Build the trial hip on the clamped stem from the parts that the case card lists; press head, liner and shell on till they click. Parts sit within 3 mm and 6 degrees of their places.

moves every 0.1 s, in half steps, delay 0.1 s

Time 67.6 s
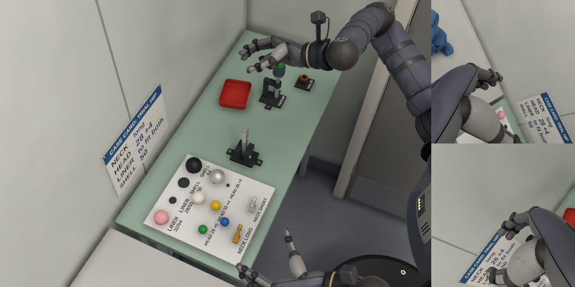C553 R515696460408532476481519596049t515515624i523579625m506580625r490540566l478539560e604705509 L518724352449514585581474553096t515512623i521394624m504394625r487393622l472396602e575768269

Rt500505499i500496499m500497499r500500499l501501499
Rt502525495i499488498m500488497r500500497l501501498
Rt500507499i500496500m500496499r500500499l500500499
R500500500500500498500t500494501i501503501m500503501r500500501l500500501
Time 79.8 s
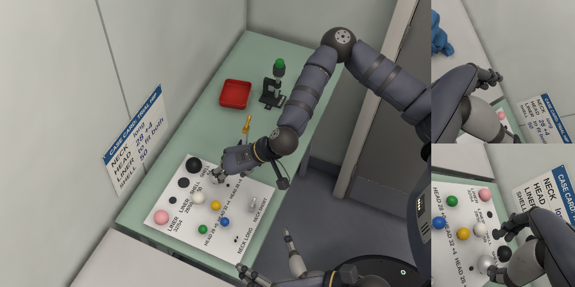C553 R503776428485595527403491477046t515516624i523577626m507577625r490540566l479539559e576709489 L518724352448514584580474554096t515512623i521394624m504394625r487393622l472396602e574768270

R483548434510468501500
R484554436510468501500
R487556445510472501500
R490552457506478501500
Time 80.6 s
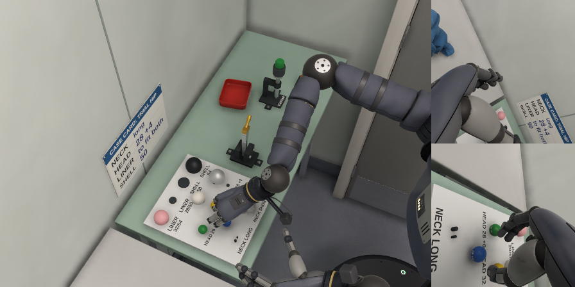C553 R498794409475592530415495447046t515516624i523577626m507577625r490540566l479539559e564719475 L518724352448514584580474554096t515512623i521394624m504394625r487393622l472396602e574768270

hold
hold
R504488499
R510476499500502500500e504478501
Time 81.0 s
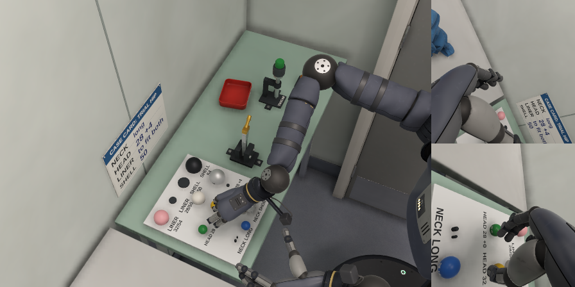C553 R498794409475592530415495447046t515516624i523577626m507577625r490540566l479539559e563719474 L518724352448514584580474554096t515512623i521394624m504394625r487393622l472396602e574768270

R529468494500508500500
R549472488500512500500
R559496486500514500500
R557522489500514500500
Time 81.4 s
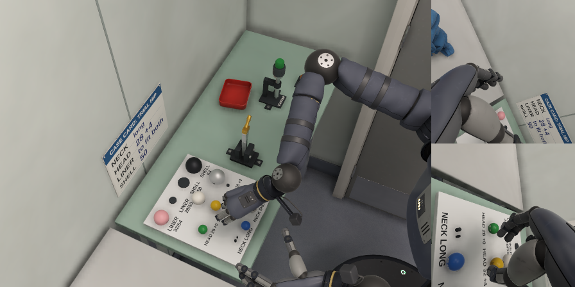C553 R506788408477592532412494453046t515516624i523577626m507577625r490540566l479539559e564715475 L518724352448514584580474554096t515512623i521394624m504394625r487393622l472396602e574768270

R537532493500510500500
R518528496
hold
R502504500
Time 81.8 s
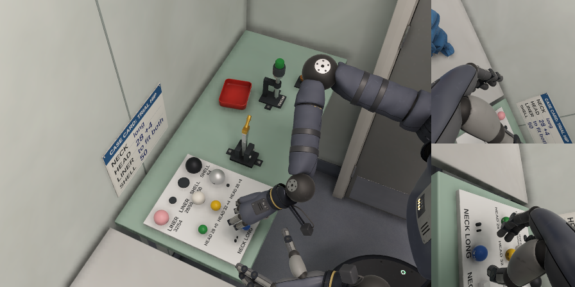C553 R513794406479592533409494458046t515516624i523577625m507577625r490540566l479539559e563718473 L518724352448514584580474554096t515512623i521394624m504394625r487393622l472396602e574768270

hold
hold
R500510500t500505500i500495500m500495500
R500520500
R498526500i500495500m500495500
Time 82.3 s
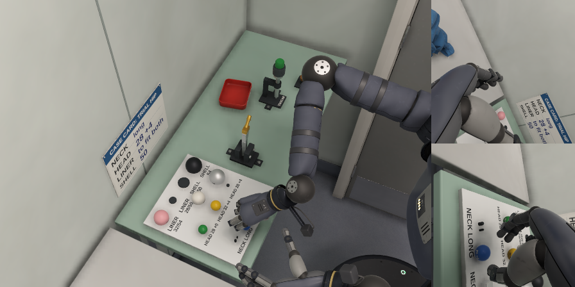C553 R513796406479592533409494458041t515518624i523575626m507575625r490540566l479539559e563719473 L518724352448514584580474554096t515512623i521394624m504394625r487393622l472396602e574768270

R498528500500502500500t500504500i500495500m500495500
R500526500i500495500m500495500
R502522500t500503500i500495500m500495500
R502516500t500504500i500495500m500495500
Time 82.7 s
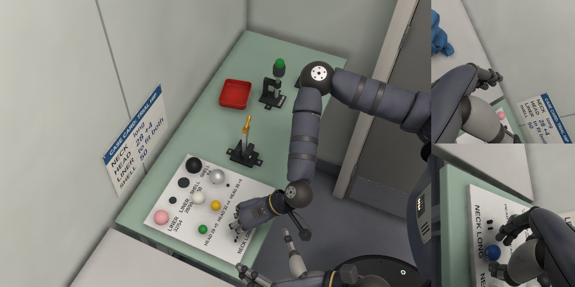C553 R513802406479592533409495459030t515523624i523568626m507568625r490540566l479539559e562723472 L518724352448514584580474554096t515512623i521394624m504394625r487393622l472396602e574768270

R500510500i500495500m500495500
Rt500504500i500494500m500495500
Rt500504500i500494500m500495500
Rt500504499i500497499m499498499
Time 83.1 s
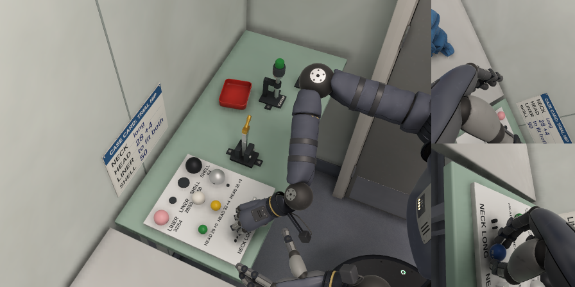C553 R513804406479592533409494459022t515526624i524563626m507563625r490540566l479539559e561724471 L518724352448514584580474554096t515512623i521394624m504394625r487393622l472396602e574768270

Rt501517495i499493497m499494497r500500498l500500498
Rt503528490i498488495m499489494r500500497
Rt503530489i498486495m499487494l501500497
R500498500t503530489i498485495m500486494r500500497
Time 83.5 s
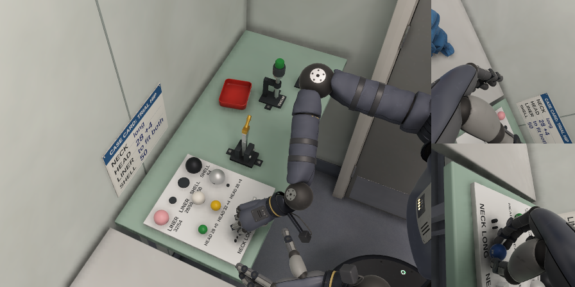C553 R513804406479592533409495459018t515528624i524561625m506562624r490540564l478539558e561724471 L518724352448514584580474554096t515512623i521394624m504394625r487393622l472396602e574768270

R500490500m500486494r500500497l501501498
R501476504498502500500i497485494l501500498
R500456518494510499500r500500497l500500498
R502440534488518498500
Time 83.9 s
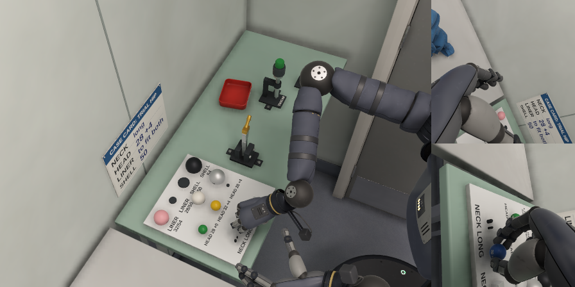C553 R513798408481593532408494462018t515528624i524560625m507561625r490540561l479540555e563721474 L518724352448514584580474554096t515512623i521394624m504394625r487393622l472396602e574768270

R505434552484524498500t504530488r500501497l500500498
R506432562482528498500
R504436564479528497500
R504442564479528497500r500501498l500501499
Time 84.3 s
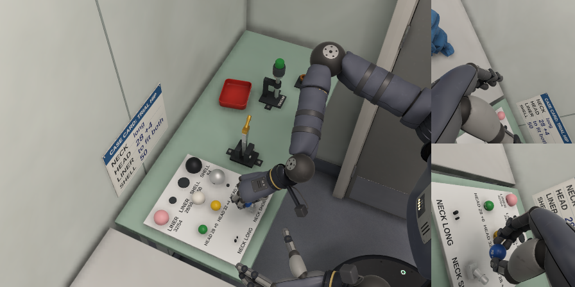C553 R514786418487596523403491479018t515528624i524561625m507561625r490541558l479540553e569716483 L518724352448514584580474553096t515512623i521394624m504394625r487393622l472396602e575768270

R506448564479530497500
R506450564479530497500
R506454564481528496500r500501499l500501499e552484546
R504456564481528496500
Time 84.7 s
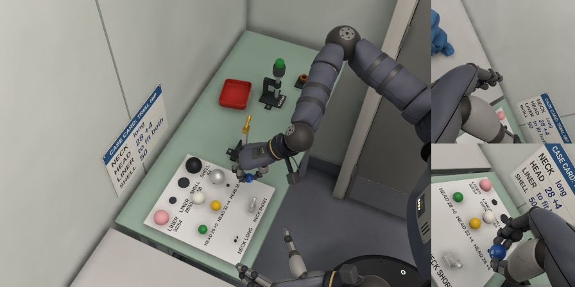C553 R515774432493599509400492503018t515529624i524561625m507561625r490541557l478541552e581713495 L518724352448514584580474553096t515512623i521394624m504394625r487393622l472396602e575768270

R507458566479530497500
R507460566479530497500
R507462566479528497500
R507464568479528497500
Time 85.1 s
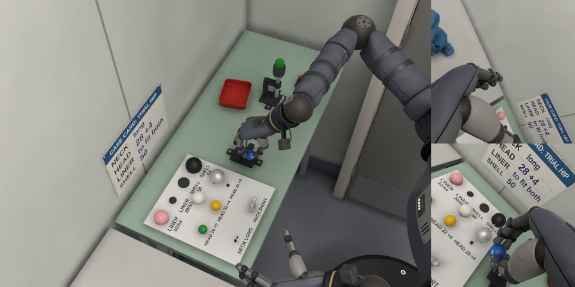C553 R517765446496600495403497525018t515529624i524561625m507561625r490542556l478541551e592712504 L518724352448514584580474553096t515512623i521394624m504394625r487393622l472396602e575768270

R507464572479530497500
R510466573481530496500
R510470575481530496500
R509474582479530497500e551506522
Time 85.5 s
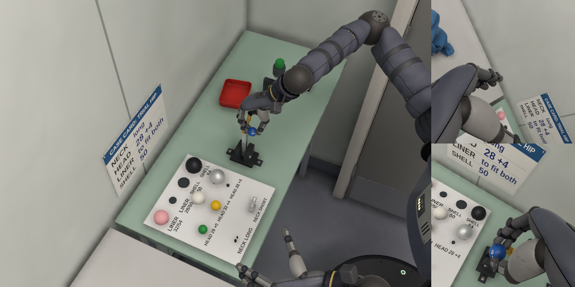C553 R519757461495598480412505546018t515529624i524561625m507561625r490542556l478541551e604714511 L518724352448514584580474554096t515512623i521394624m504394625r487393622l472396602e575768270

R509480588479528497500
R510490589481526496500
R508510576484524498500
R503528556488518500500t505530488r499501500
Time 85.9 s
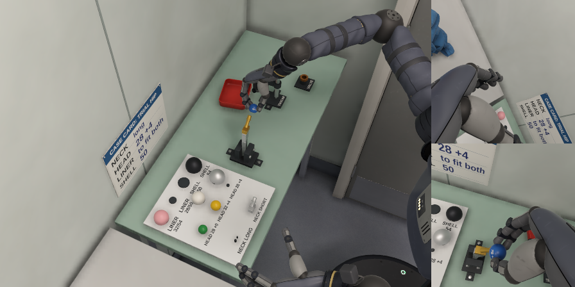C553 R521754479492594467424516563018t515529624i524561625m507561625r490542556l478541551e615717515 L518724352448514584580474554096t515512623i521394624m504394625r487393622l472396602e575768270

R500532528494510499500
R497524504
R497512496
R499504496
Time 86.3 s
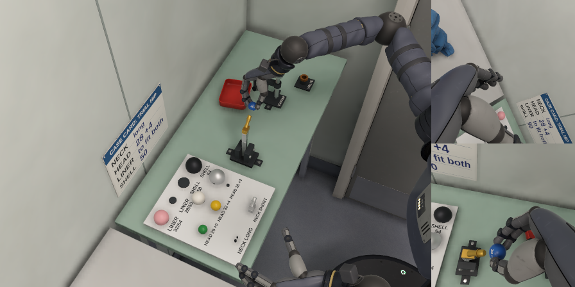C553 R520760484490592463428519567018t516529624i524561625m507561625r490543556l478541551e618720517 L518724352448514584580474554096t515512623i521394624m504394625r487393622l472396602e575768270

hold
hold
R497506496498498502500
R497514490497498506500
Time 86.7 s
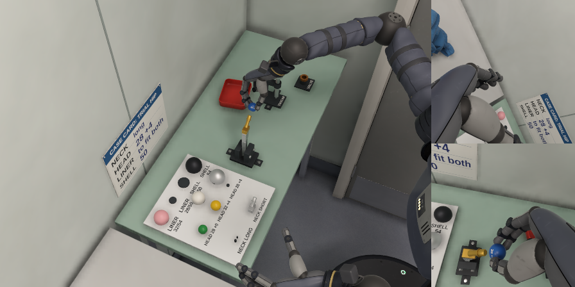C553 R520760484490592463428519566018t516529624i524561625m507561625r490543556l478541551e618720517 L518724352448514584580474554096t515512623i521394624m504394625r487393622l472396602e575768270

R496516488
R494516489498500502500
R492516489
R494514489
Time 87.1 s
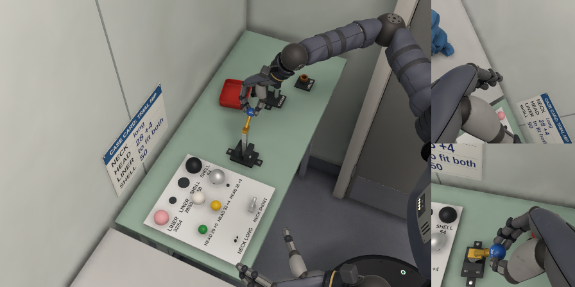C553 R519763482487591461427518566018t516528624i524561625m507561625r490543556l478541551e618721517 L518724352448514584580474554096t515512623i521394624m504394625r487393622l472396602e575768270

R492518487
R492520487
R495516491
hold
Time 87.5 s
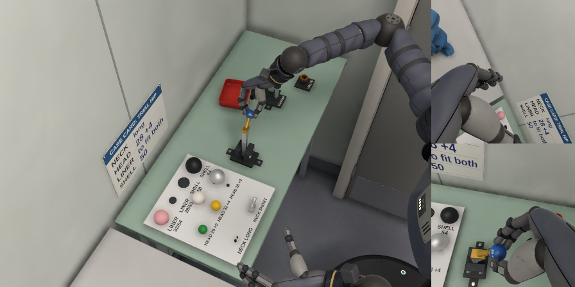C553 R519764481486591461427517566018t516528624i524561625m507561624r490543556l478541551e617721516 L518724352448514584580474553096t515512623i521394624m504394625r487393622l472396602e575768270

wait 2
R497508496t502516496i498492498m500493498
R502500502t501500500i500500501m500499500
R502498502500500500500t500498500i500501500m500501500
R502498502498500502500t500498500i500502500m500503500
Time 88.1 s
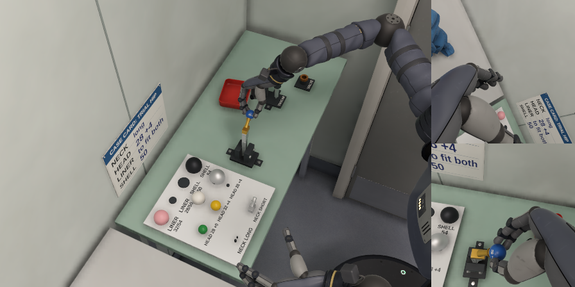C553 R519764481487591461427517566019t516527624i524561625m507561625r490543556l478541551e617721517 L518724352448514584580474554096t515512623i521394624m504394625r487393622l472396602e575768270

R505494505491502505500t500497499i500504499m500504499
R509492511483504508500m500504500
R512490515481506509500t500498500i500503500 L500500502
R510490513483504508500t500500501i500503500m500503500r500498503l500500503
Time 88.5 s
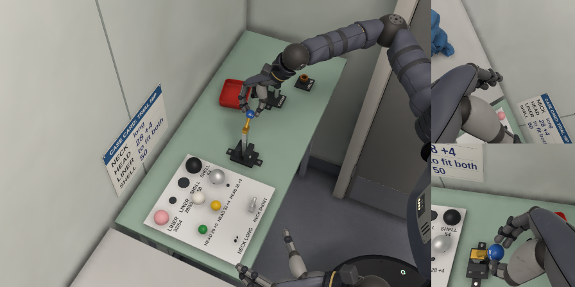C553 R519763482483588456427519565027t516524624i524565625m507565624r490543556l478541551e621723517 L518724352448514584580474554096t515512623i521394624m504394625r487393622l472396602e575768269

R505494505491502505500m500502500r501497504l500499503 L500500500
Rt500502500r500500505l501498506
Rm500501501r500500503
Ri499501501r500500502l500500503
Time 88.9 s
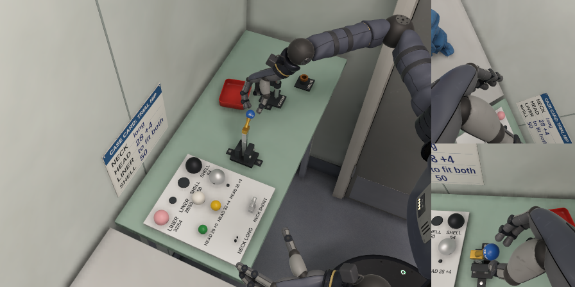C553 R521762483479583449428521565029t516524625i524568625m507568625r490541560l478540555e625724518 L518724352448514584580474554096t515512623i521394624m504394625r487393622l472396602e575768270

Rt499504500i499498500m500497500r500499505l500500503
R500500500498500500500t499504500i500496500m500495500
Rt500504500i500495500m500495500l501499502
Rt500504500i500496500m500495500
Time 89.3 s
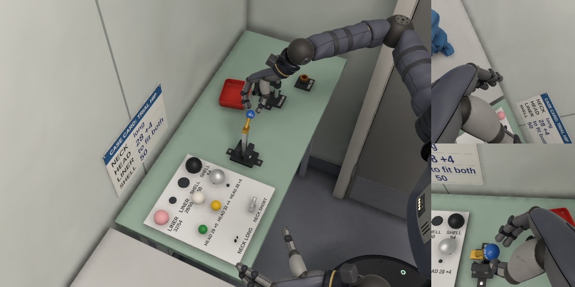C553 R521762483479583449428522565024t515527624i524566625m507566625r490540565l478540559e625724518 L518724352448514584580474554096t515512623i521394624m504394625r487393622l472396602e575768270

Rt500504500i500496500m500495500
R500502500i500496500
R498502498t500499500i500501500m500499500
R498502498t501513496i499494498m499494497r500500498l500500499
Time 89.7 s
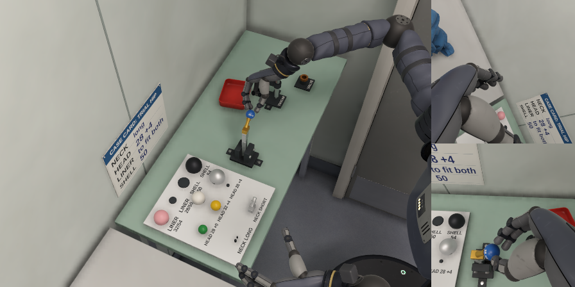C553 R520762483479583449428522565013t515532624i524561625m507560625r490540566l479539560e625724518 L518724352448514584580474554096t515512623i521394624m504394625r487393622l472396602e575768270

R497504496t500502500i500499500m499500500r500500499
R497508492t501512496i499493498m499494497r500500499
R496512488t501512496i499494498m500494498r500500498l500501498
R494520483t501509497i499496498m500495498r500500497l501500497
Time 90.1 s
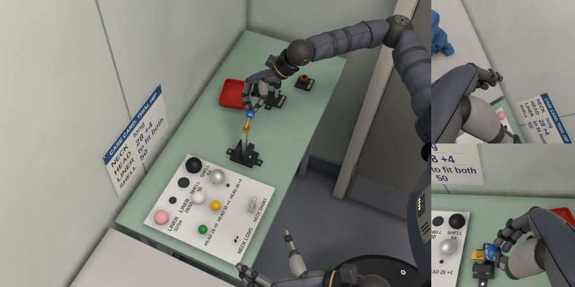C553 R520762483478583449428522566005t515537623i523558624m506557624r490540565l479539559e625724518 L518724352448514584580474554096t515512623i521394624m504394625r487393622l472396602e575768270

R489528475t501503499i500499500m500498500l501500497
R486534470t500501500i500500501m500499500r500501498l500500499
R483540466r500501500 L491504495
R486536470 L491504493
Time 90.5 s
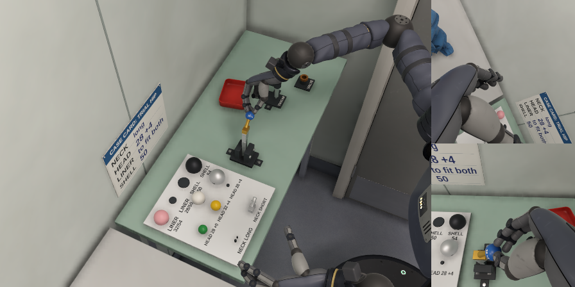C553 R520763482477583449428521566006t515537622i524558625m505557624r490540562l479539556e623724518 L519724353448514585581475553096t515512623i521394624m504394625r487393622l472396602e574768270

R488536469
hold
hold
R489528475t500501500m500499501
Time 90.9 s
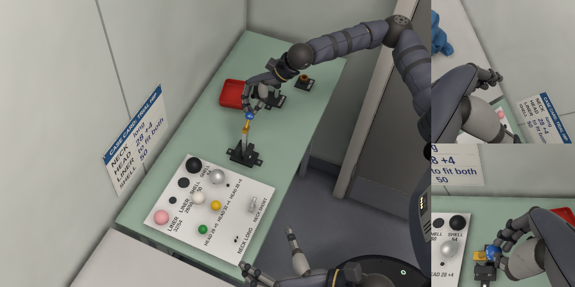C553 R519763482476583449428520567006t515537622i523558625m505557623r490541562l478539556e623724518 L519724353448514584581475553096t515512623i521394624m504394625r487393622l472396602e575768269

R494518483t501500500i500499500m500499500
R502502498t500498500i500502500m500502500
R508484511t500497500i500503500m500503500
R508464515506494499500t500495500i500505500m500505500 L498502500
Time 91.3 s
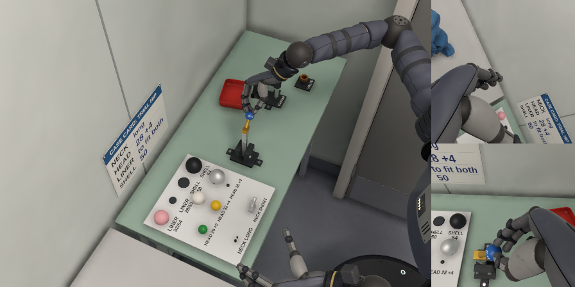C553 R519763482479583449428522565008t515536622i524559625m505558623r490541562l478539556e624724518 L518724351448514584580474554096t515512623i521394624m504394625r487393622l472396602e575768269

R506452511510488503500t500491501i500510500m500509501r500500501l500500501e502480498 L503498504
R488458487514482502500t500482502i500518501m501518502r500500502l500500502e479474495 L503498506500502500500
R467470462520480501500t500479502i500521500m501521502
R455490445524476501500t500483501r500500502
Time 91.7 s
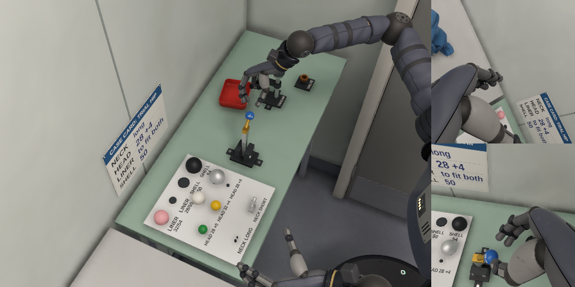C553 R519754482482587454421515559036t514522624i524574626m505572625r490541564l478539558e623721518 L518724352449514585581474553096t515512623i521394624m504394625r487393622l472396602e575768270

R452504440525474503500l501500501
R456512443523474503500i500502500m500503500r500499501 L500500498
R461518447523474503500r500499501
R461524449525474503500 L502500498
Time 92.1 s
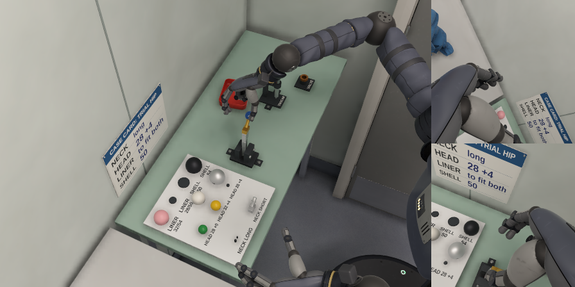C553 R509755470489594468411504545060t514510624i524585625m506584625r490541565l479539559e609717514 L518724352449514585581474553096t515512623i521394624m504394625r487393622l472396602e574768270

R461526449525474503500
R465528450525474503500
R468528454525474503500
R468530458523474503500
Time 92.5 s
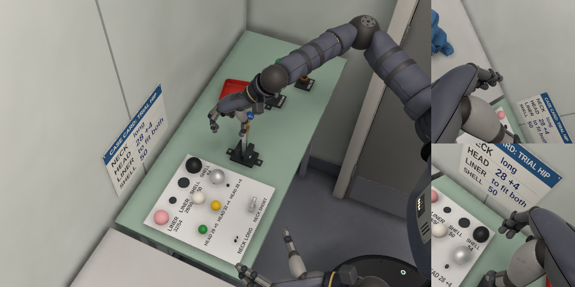C553 R501761459492599485403496526060t514509624i524585625m506584625r490540566l479539559e597715508 L518724352449514585581474553096t515512623i521394624m504394625r487393622l472396602e575768269

R468532458523474503500e453494468
R468534456525474503500
R470534456525474505500
R470538457525474503500
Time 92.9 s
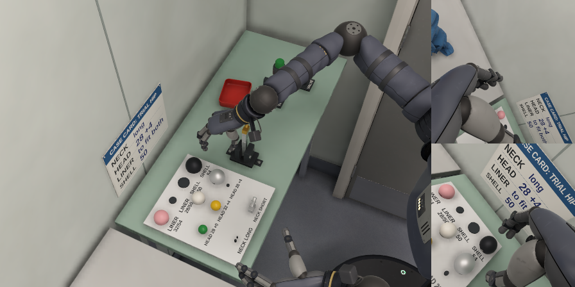C553 R494769450492600502400491504060t514509624i524585625m506584625r490540566l479539559e586714500 L518724352449514585581474553096t515512623i521394624m504394625r487393622l472396602e575768269

R468540458523474503500
R470544457523474503500
R470548456525474503500
R468550456525474503500
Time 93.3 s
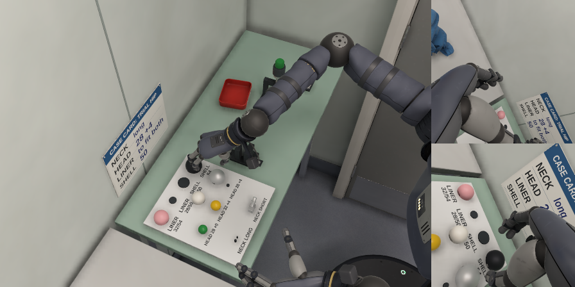C553 R487778442488598518402491482060t514509624i524585625m506584625r490540566l479539559e576716492 L518724352449514585581474553096t515512623i521394624m504394625r487393622l472396602e575768269

R470554456523476503500
R473554461521478503500
R478552469517480504500
R485540480510488503500
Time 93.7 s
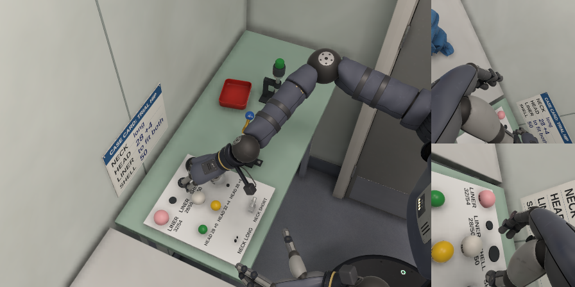C553 R480790433481593532407494464060t514509624i524585625m506584625r490540566l479539559e567720481 L518724352449514585581474553096t515512623i521394624m504394625r487393622l472396602e575768269

R493526491
R497514496
hold
hold
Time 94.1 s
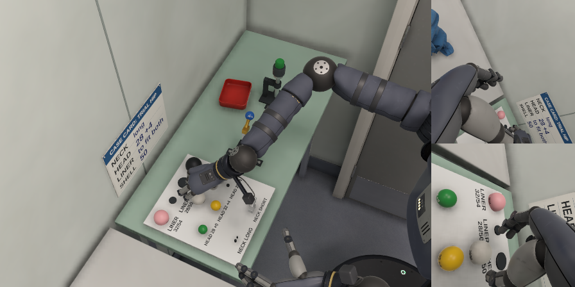C553 R478795431479592534408494460060t514509624i524585625m506584625r490540566l479539559e564724477 L518724352449514585581474553096t515512623i521394624m504394625r487393622l472396602e575768269

L500500500500498500500
hold
hold
R500508500t501505500i500496500m500496500
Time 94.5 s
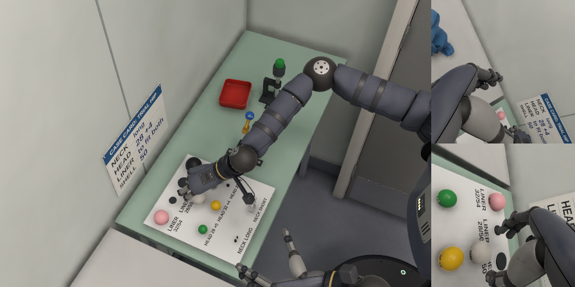C553 R478795431479592534408494460060t514509624i524585625m506584625r490540566l479539559e564724477 L518724352448514584580474554096t515512623i521394624m504394625r487393622l472396602e575768270

R500520500i500495500m500495500
R500528498t500505500i500495500m500495500
R500528498t500504500i500495500m500495500
R502526498t500504500i500495500m500495500
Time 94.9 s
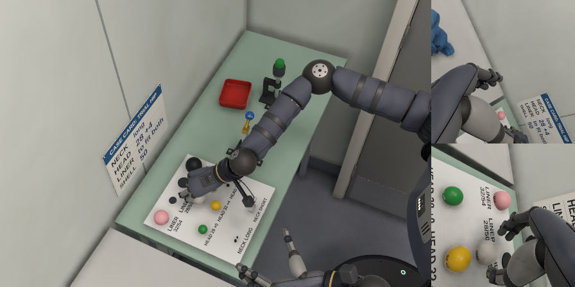C553 R478799431479592534408494460050t515514624i524580625m506579625r490540566l479539559e564726477 L518724352448514584580474554096t515512623i521394624m504394625r487393622l472396602e575768270

R502522498t500504500i500495500m500495500
R500514500t500504500i500495500m500495500
R500510500t500504500i500495500m500495500
Rt500504500i500495500m500495500
